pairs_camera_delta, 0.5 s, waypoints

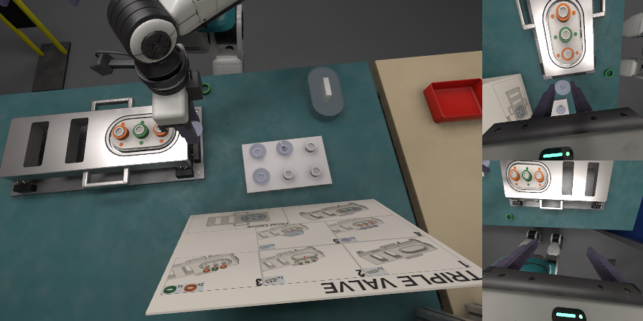R -387 -311 503, 3 33 94, -100 -1 4, 128. L -101 -67 547, 4 33 94, -9 -94 33, 39. Base. Camera 1476, -4 -33 -94

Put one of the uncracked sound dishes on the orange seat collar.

R: position x=+0 y=+0 z=+0 rotation rx=+0.0 ry=+0.1 rz=+0.0 | L: position x=-79 y=-15 z=+10 rotation rx=+0.2 ry=+0.0 rz=+0.4 grip=-3 | base forward=+0 left=+0 turn_left=+0.0
